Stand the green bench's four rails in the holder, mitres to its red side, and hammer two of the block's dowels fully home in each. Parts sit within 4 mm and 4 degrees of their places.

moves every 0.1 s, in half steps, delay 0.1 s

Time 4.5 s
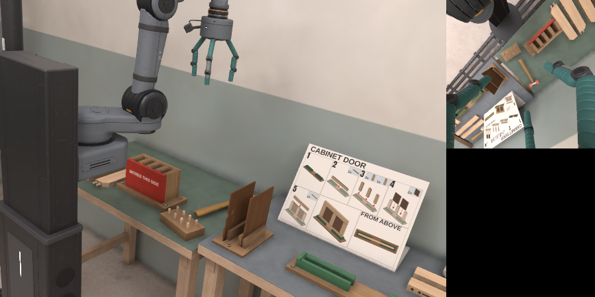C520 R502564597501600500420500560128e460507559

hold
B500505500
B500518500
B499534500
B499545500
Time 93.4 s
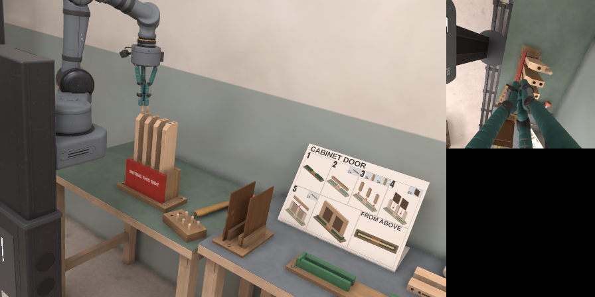C520 R444596627501600500463501593008e394507597

R495512568504494498500
R498508544504496498500
R499504520502498500500
hold
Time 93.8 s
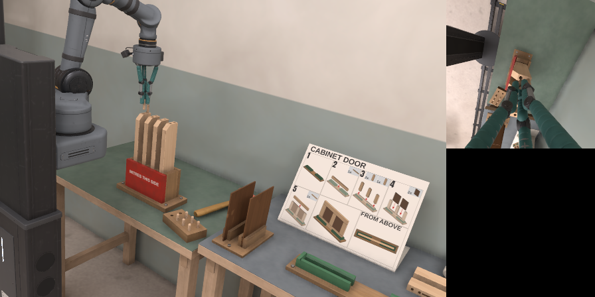C520 R443598640502600500460500591008e399508603

hold
R502500500
hold
hold
hold
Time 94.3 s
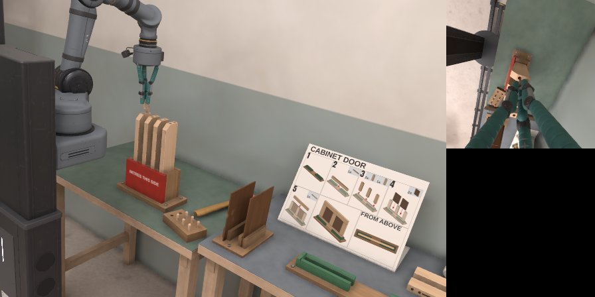C520 R443599640501600501460500591008e399508603

R500502500
R500506498500502500500
R498512498500506500500
R498516496502506502500
R500518498
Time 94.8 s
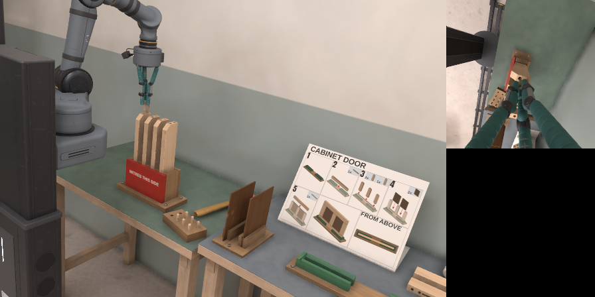C520 R443600640501600501462500592008e399508603

R500516498500502500500
R500516500
R500514500
R500510500
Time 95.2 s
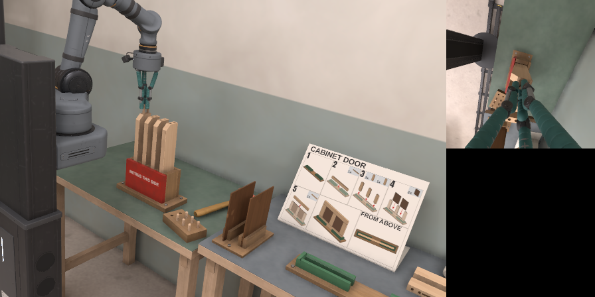C520 R443604639501600501463499593008e400508604

R500510500
hold
hold
R502510498500500500514
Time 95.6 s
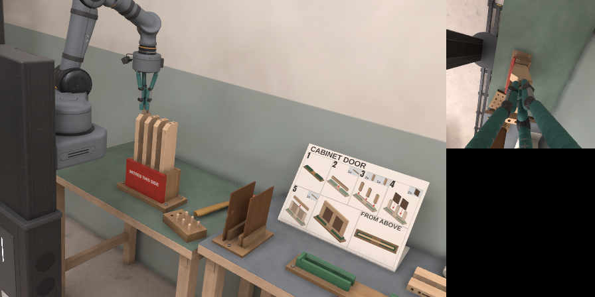C520 R443604639501600501463499593008e400508604

R502512496
R502510494
R502500492
R498476488
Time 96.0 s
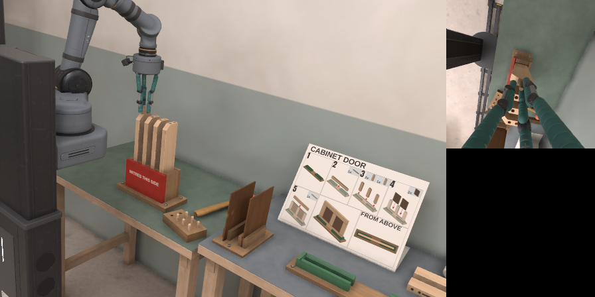C520 R443606639501600501463499593022e401509604

R493454482
R482446461500502500500
R469450433
R465458417498504500500
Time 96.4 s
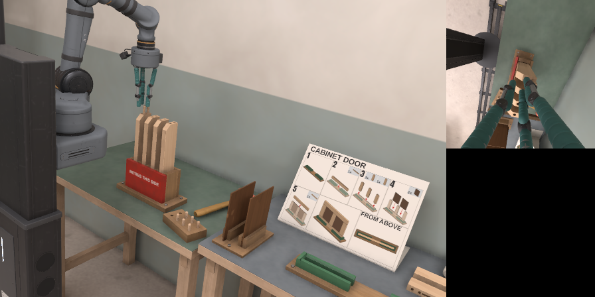C520 R441598634501600502464499593022e395507599

R467466417498504502500e433504473
R481484427e452502490
R495502432496504502500e476500497
R520526441e504498504
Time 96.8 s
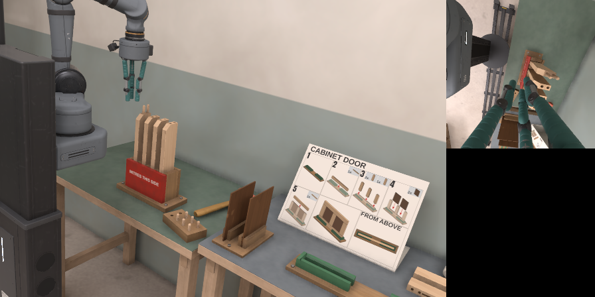C520 R435591617501600502465498594022e381508592

R538550452498504502500
R546568460498506500500
R559578468
R565584471498504500500
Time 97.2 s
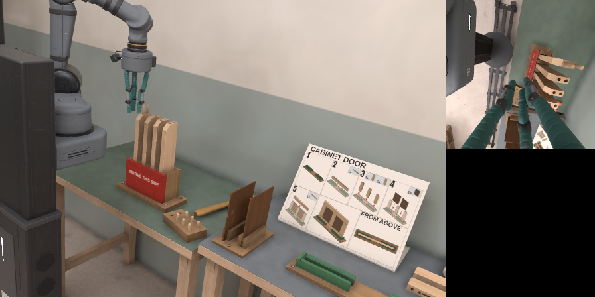C520 R441600606500600502469499595022e387507594

R563584471498506500500
R563582469500506498500
R563584469500506496500
R563584471
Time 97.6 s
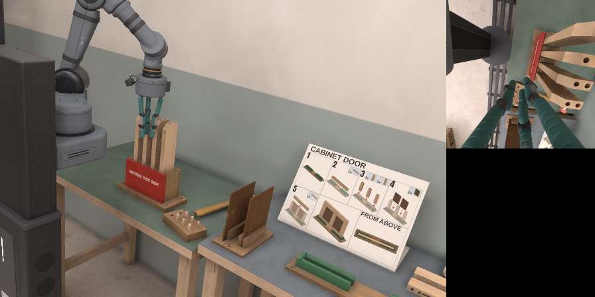C520 R455619599499600501472499596022e408510596

R563582471500504498500
R563584471500506498500
R565584471500506498500
R565584471500506498500
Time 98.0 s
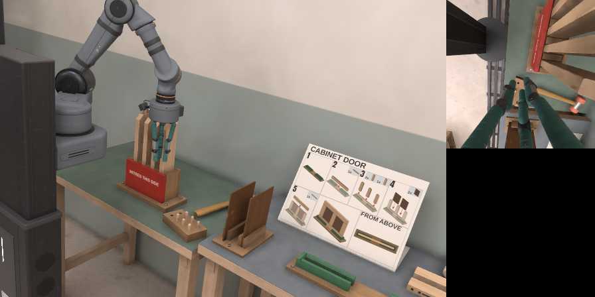C520 R469637593499600500476499597022e431518594

R565584471
R563584471500504496500
R563584471500506496500
R561582472500506498500
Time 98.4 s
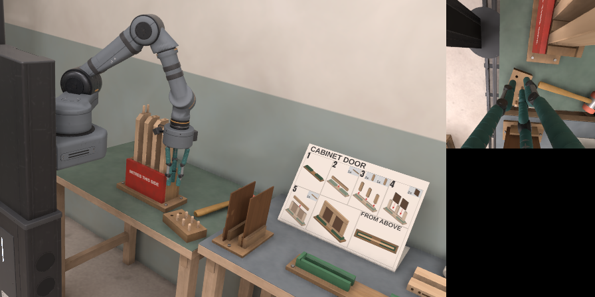C520 R482655586499600500480500598022e452532590

R557576474500504498500
R543556482
R528536489500502496500e518536491
R512516496
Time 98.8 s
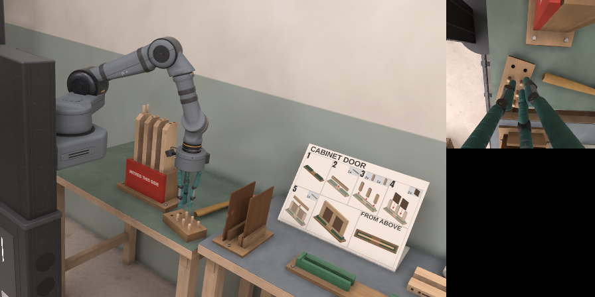C520 R494671581499600500483500598022e466546586

hold
hold
R500502500500500500500
hold
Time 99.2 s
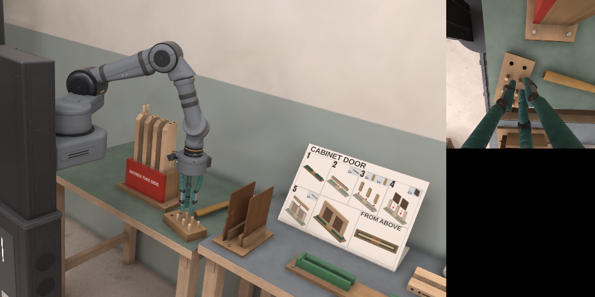C520 R496673580501600500483500599022e466548585

R500500500
hold
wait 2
R500504500
R502508500
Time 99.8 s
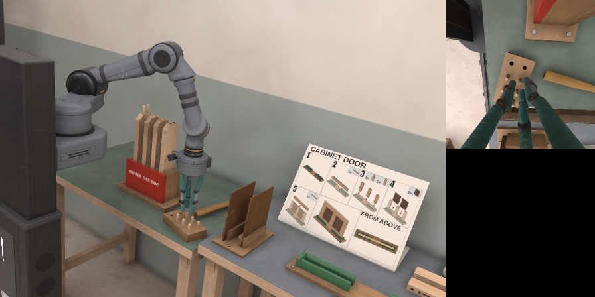C520 R495673580500600500483500599022e466548585

R502510500498500500500
R502510500
R500510500
R500510500500502500500
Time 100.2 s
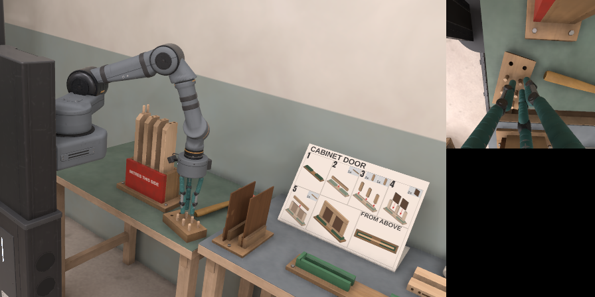C520 R496675580500600499483501599022e467550586

R500512500
R500512500500500500500
R500510500
R500508500
